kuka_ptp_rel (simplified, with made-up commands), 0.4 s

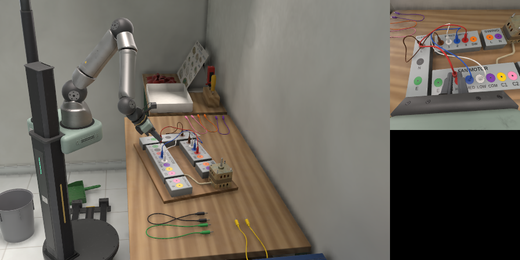R joints 39 34 -57 135 97 60 -137, 174 -425 988, 56 -32 -77, -50 -86 -1, 11. Torso joints 579. Base. Camera -995 -1537 1805, 71 55 -43, 63 -78 5

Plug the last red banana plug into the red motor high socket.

PTP_REL {A1 3.25, A2 3.70, A3 2.13, A4 -0.37, A5 2.68, A6 2.21, A7 -4.33}
GRIP(0.0)
